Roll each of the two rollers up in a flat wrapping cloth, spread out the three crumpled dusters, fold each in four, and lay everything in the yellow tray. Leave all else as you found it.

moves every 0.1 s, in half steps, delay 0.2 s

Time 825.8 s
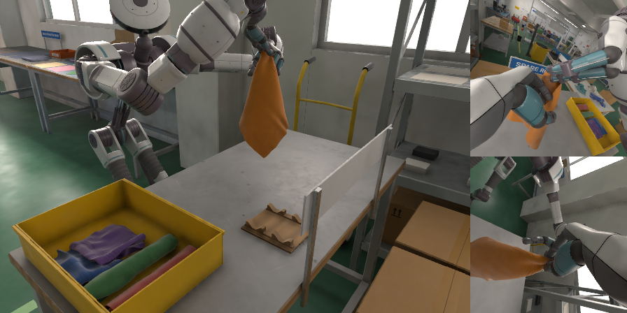C525 R522542554557579523463500593000t520549653i532560654m506560653e421568510 L515562558445553436424500565030t521467653i530417654m506417654e531582716

hold
hold
hold
hold
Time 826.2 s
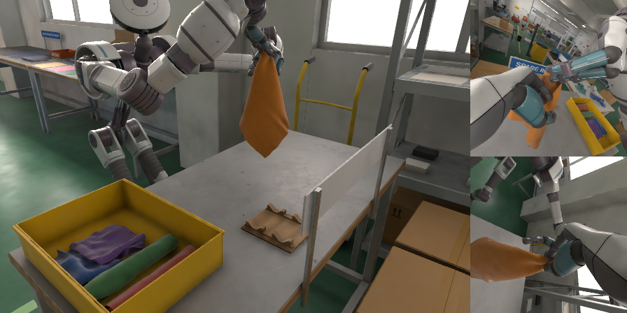C525 R522542554557579523463500593000t520549653i532560654m506560653e421568510 L515562558445553436424500566030t521467653i530417654m506417654e531582716

hold
L501498504500496500500
L503496510500490500500
L504494517500484500500
L503494519500480500500
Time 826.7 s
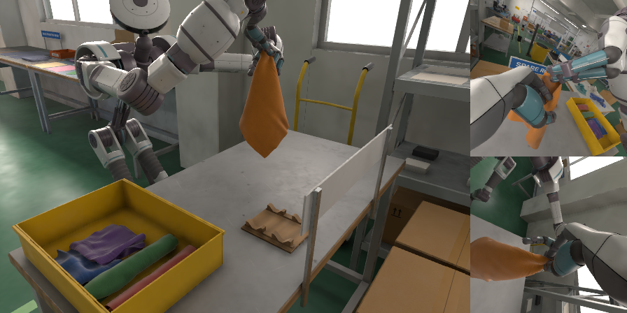C525 R522542554557579523463500593000t520549653i532560654m506560653e421568510 L515562558445553435424500565030t521467653i530417654m506417654e531582716

L503492521500476500500
L503492519500474500500
L500496512502474500500
L497500504502474500500
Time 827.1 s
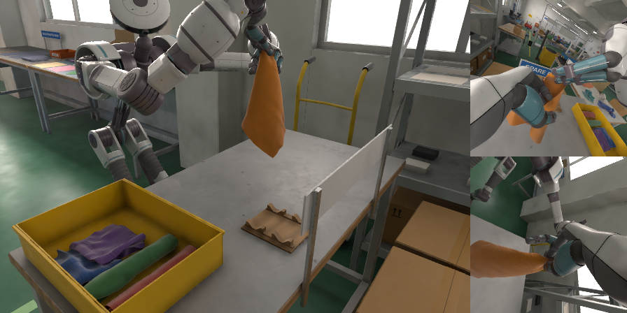C525 R522542555557579523463500593000t520549653i532560654m506560653e421568510 L516560562454553428416500554030t521467653i530417654m506417654e530580720

L496500499502474498500e506490487
L494500497500474498500
L494500497500474500500
L493502495500474500500
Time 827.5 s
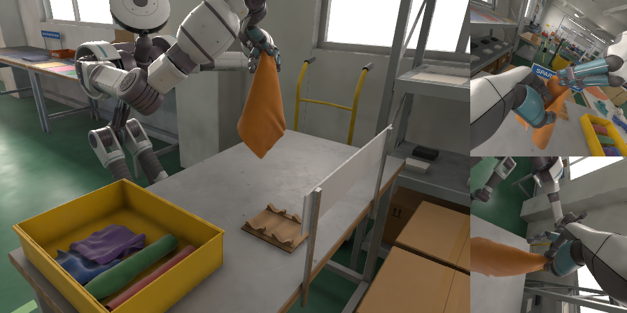C525 R522542554557579523463500593000t520549653i532560654m506560653e421568510 L517560563469553421407500537030t521467653i530417654m506417654e530578719

L495502495502474500500
L495502491502476500500
L498502484500480498500
L500504474500488498500
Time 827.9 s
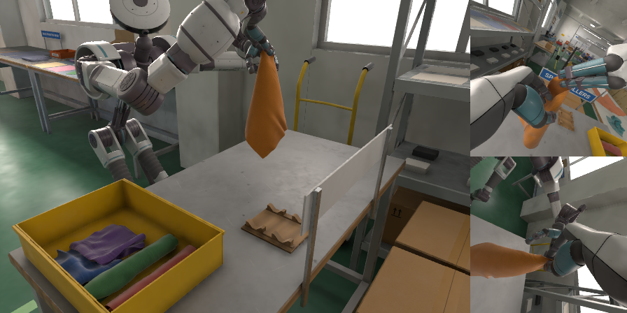C525 R522542555557579523463500593000t520549653i532560654m506560653e421568510 L516560563484553417402500518030t521467653i530417654m506417654e532578713

L498508471e505496464
L494510473
L489508480500504500500
L488508486500508500500
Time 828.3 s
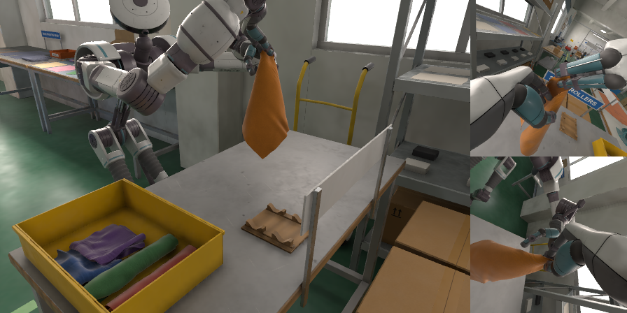C525 R522542554557579523463500593000t520549653i532560654m506560653e421568510 L516561558493553416400500509030t521467653i530417654m506417654e533577704

L491504491500508500500
L493502493
L494502497500502500500
hold
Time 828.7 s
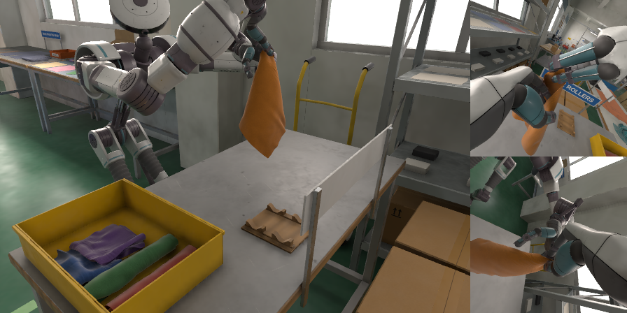C525 R522542554557579523463500593000t520549653i532560654m506560653e421568510 L514562555490553416401500512030t521467653i530417654m506417654e534578701

L500500500
hold
hold
hold
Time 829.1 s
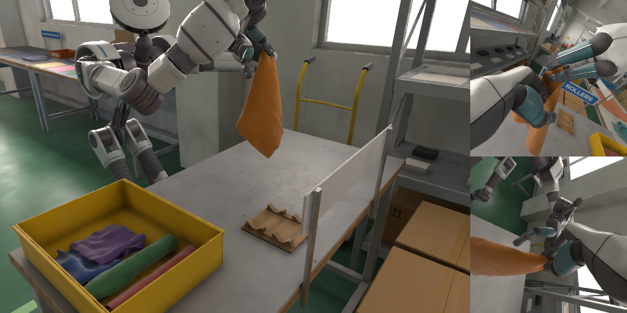C525 R522542554557579523463500593000t520549653i532560654m506560653e421568510 L513562554489553416401500514030t521467653i530417654m506417654e534578701

hold
hold
hold
hold
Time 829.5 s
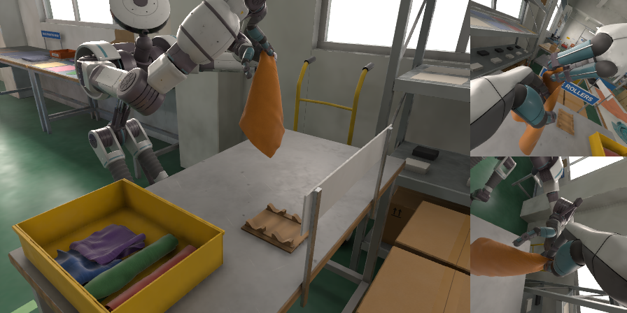C525 R522542554557579523463500593000t520549653i532560654m506560653e421568510 L513562554488553416401500514030t521467653i530417654m506417654e534578701

hold
hold
hold
hold
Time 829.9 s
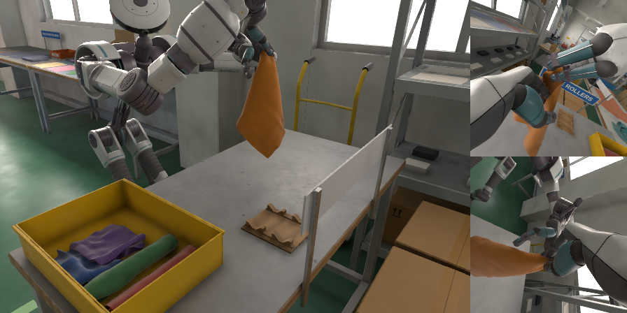C525 R522542554557579523463500593000t520549653i532560654m506560653e421568510 L513562554488553416401500514030t521467653i530417654m506417654e534578701

hold
hold
hold
hold
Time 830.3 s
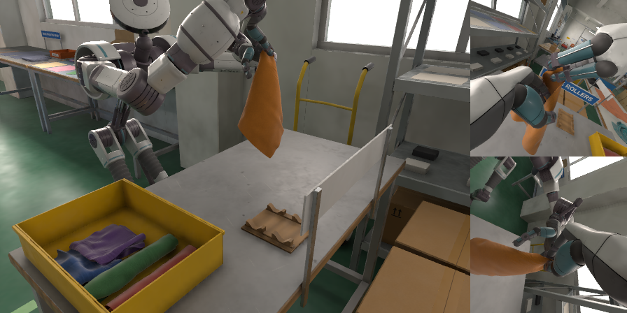C525 R522542554557579523463500593000t520549653i532560654m506560653e421568510 L513562554488553416401500514030t521467653i530417654m506417654e534578701

hold
hold
hold
hold
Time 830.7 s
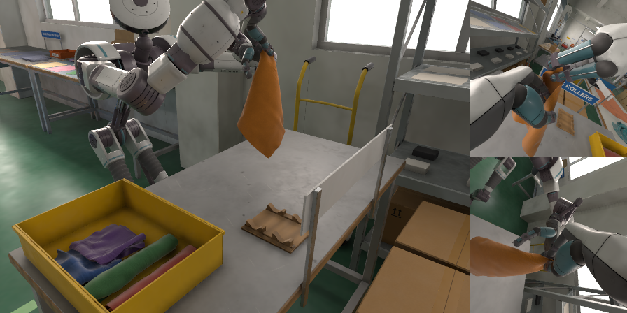C525 R522542554557579523463500593000t520549653i532560654m506560653e421568510 L513562554488553416401500514030t521467653i530417654m506417654e534578701

L500506502500502500500
L499512504500504500500
L501518506500506500500
L501522506500508500500
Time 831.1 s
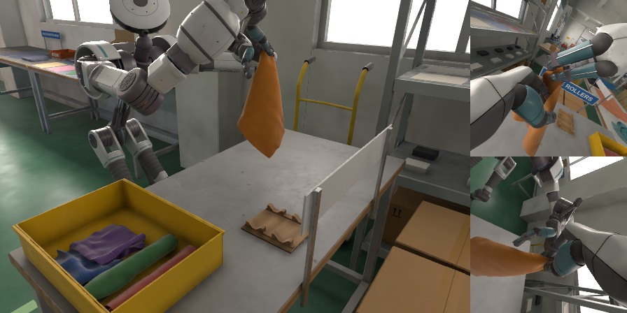C525 R522542554557579523463500593000t520549653i532560654m506560653e421568510 L513563554488553416401500514030t521467653i530417654m506417654e534579701

L501528508500510502500
L501528508500510502500e495510536
L503528508500510500500
L501528508500512500500
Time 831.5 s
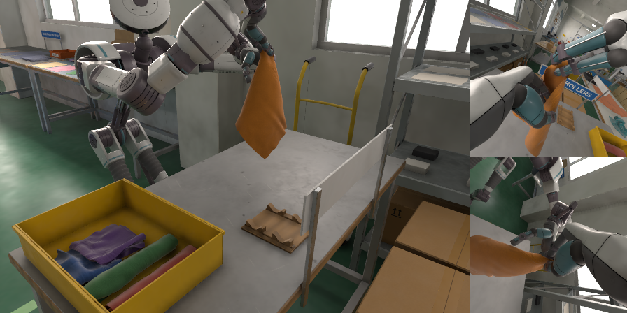C525 R522542554557579523463500593000t520549653i532560654m506560653e421568510 L513566555484553417402500519030t521467653i530417654m506417654e533582706

L501530508500514500500
L503528508500514500500
L501528508500516500500
L501528508500516500500
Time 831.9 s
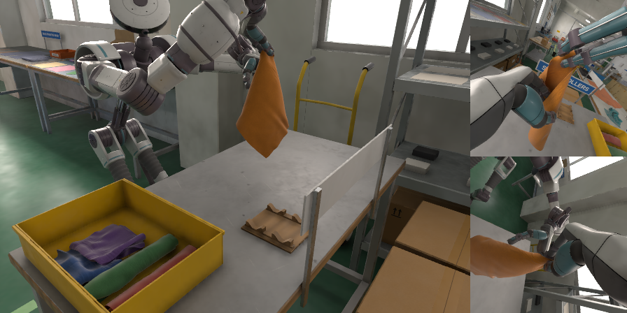C525 R522542554557579523463500593000t520549653i532560654m506560653e421568510 L513573557477553419404500528030t521467653i530417654m506417654e531584713

L501530510500518502500
L503528510500518500500
L503528508498518500500
L501528508498518500500e492500529
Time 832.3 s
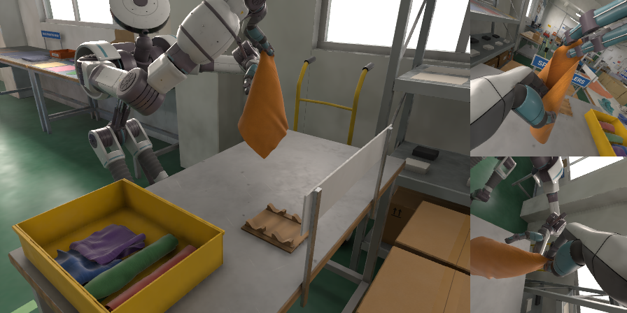C525 R522542554557579523463500593000t520549653i532560654m506560653e421568510 L513579559467554422408500539030t521467653i530417654m506417654e529586719

L501530506500516502500
L501528506500516502500
L499530506500514500500
L501530506500514500500
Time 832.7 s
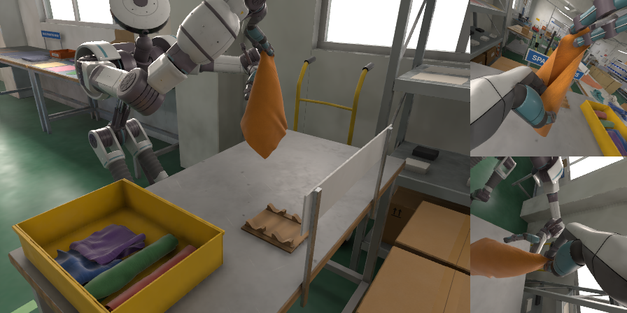C525 R522542554557579523463500593000t520549653i532560654m506560653e421568510 L513585561458553427413500550030t521467653i530417654m506417654e528587725

L499528504500512500500
L500522502500510500500
L500514502500506500500
L500510502500504500500
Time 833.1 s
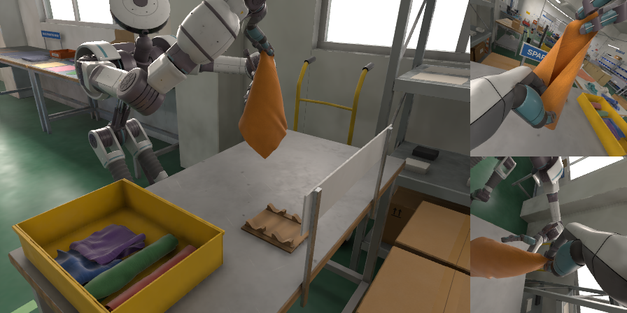C525 R522542554557579523463500593000t520549653i532560654m506560653e421568510 L512591562450553431419500559030t521467653i530417654m506417654e526588728

hold
L500502500
hold
hold
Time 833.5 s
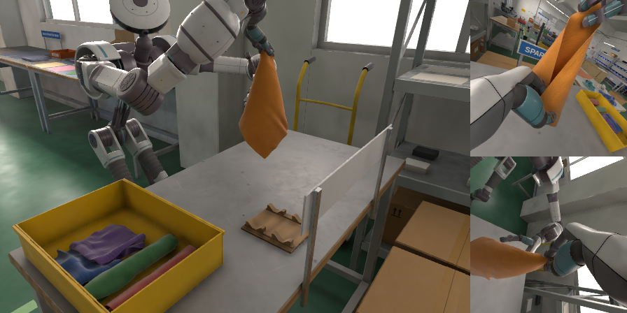C525 R522542554557579523463500593000t520549653i532560654m506560653e421568510 L512594563448553433421500561030t521467653i530417654m506417654e526589728

hold
hold
hold
hold
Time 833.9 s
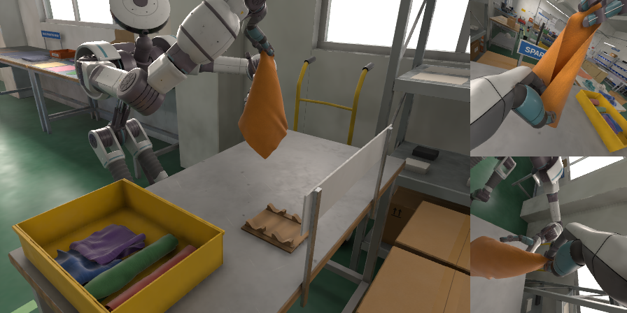C525 R522542554557579523463500593000t520549653i532560654m506560653e421568510 L512594563448553433421500561030t521467653i530417654m506417654e526589728

hold
L502504502
L501506504500502502500
L503510506
L503514506497500504500
L503516508
L503516508495500503500
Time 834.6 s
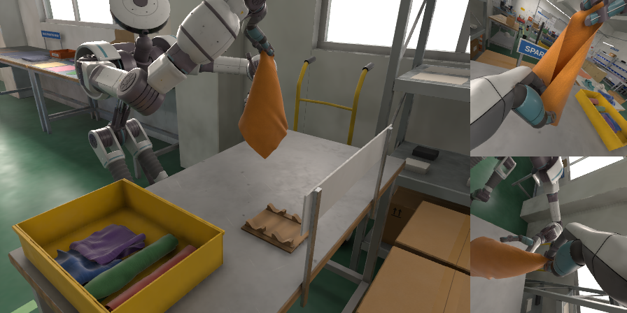C525 R522542554557579523463500593000t520549653i532560654m506560653e421568510 L512595563447553433422500562030t521467653i530417654m506417654e526589729

L505516509
L505518509495500503500
L503514508e494498515
L503512508498500502500
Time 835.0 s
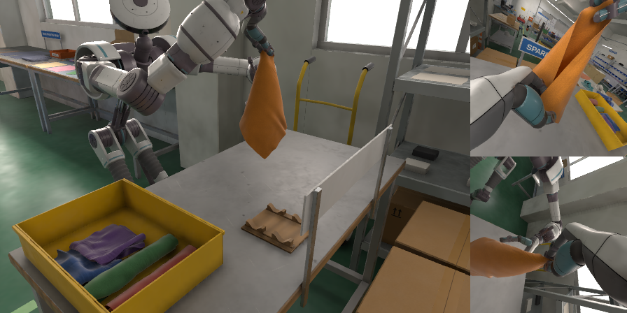C525 R522542554557579523463500593000t520549653i532560654m506560653e421568510 L513598565446550432421500562030t521467653i530417654m506417654e524591732

L501510506498500502500
L502510502
hold
L500500500
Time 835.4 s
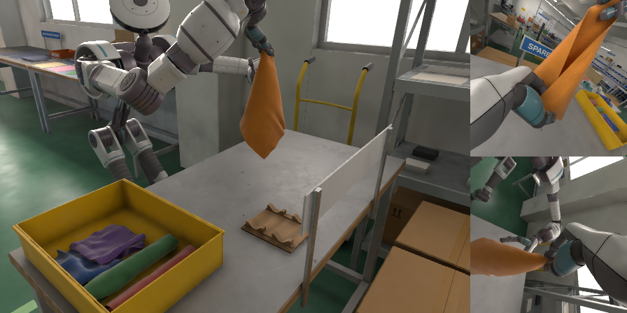C525 R522542554557579523463500593000t520549653i532560654m506560653e421568510 L514601567446547431421500562030t521467653i530417654m506417654e523591735

hold
hold
hold
hold
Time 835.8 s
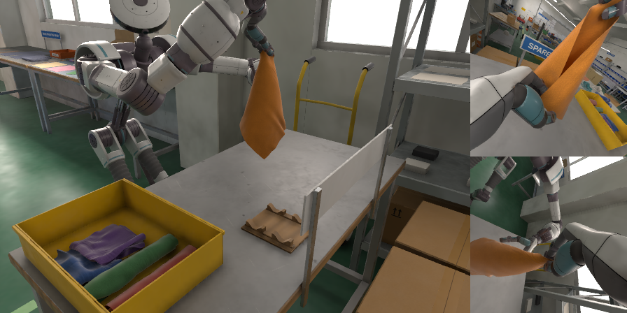C525 R522542554557579523463500593000t520549653i532560654m506560653e421568510 L514601567445547431421500562030t521467653i530417654m506417654e523591735

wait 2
Lt500497500i500503500m500504500
L502500500t500496500i500504500
Li500504500m500505500
Lt500497500i500504500m500505500
Lt500497500i500504500m500505500
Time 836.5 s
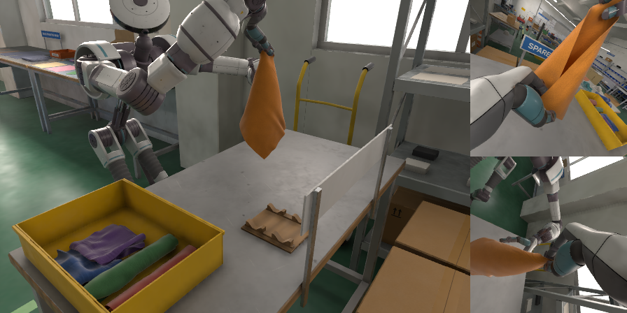C525 R522542554557579523463500593000t520549653i532560654m506560653e421568510 L514601567445547431421500562023t522464653i530420654m506421654e523591735

Lt500497500i500505500m500505500
Lt500497500i500505500m500505500
Lt500497500i500505500m500505500
Lt499497500i500505500m500505500
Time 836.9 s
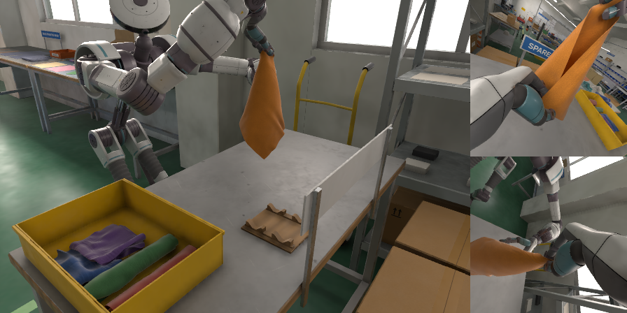C525 R522542554557579523463500593000t520549653i532560654m506560653e421568510 L514601567445547431421500562014t522461653i530425655m506427654e523591735

Lt499497500i500505500m500505500
Lt500496500i500505500m500505500
Lt500496500i500505500m500505500
Lt500496500i500506500m500505500
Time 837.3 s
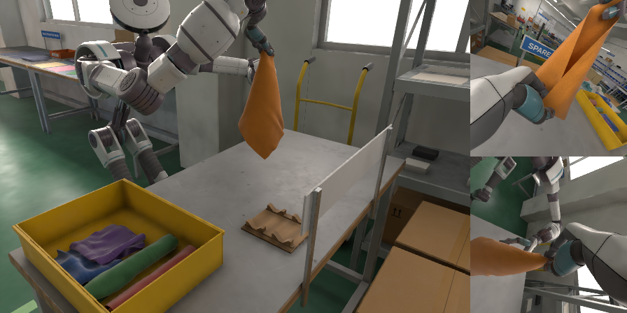C525 R522542554557579523463500593000t520549653i532560654m506560653e421568510 L514601567445547431421500562004t521457653i529431655m506433655e523591735

Lt500496500i500506499m500504500
Lt500495500
Lt500496499
Lt502485495i500512496m500506497
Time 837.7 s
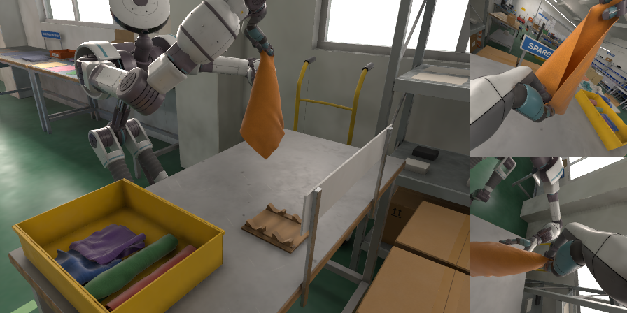C525 R522542554557579523463500593000t520549653i532560654m506560653e421568510 L514601567445547431421500562000t521456654i530436655m506438655e523591735

Lt503474490i499519492m501509495
Lt504468487i498522490m501510494
hold
hold
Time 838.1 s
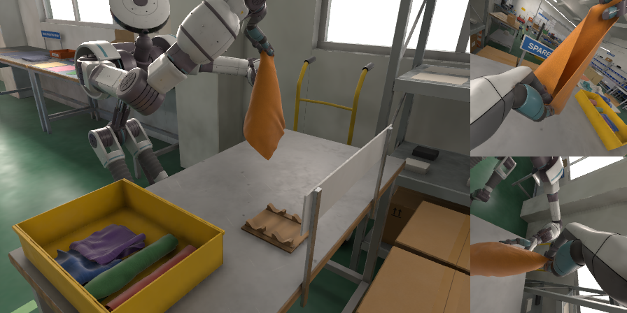C525 R522542554557579523463500593000t520549653i532560654m506560653e421568510 L514601567445547431421500562000t520454654i532439655m506441654e523591735

L502500498
hold
L504500499
hold
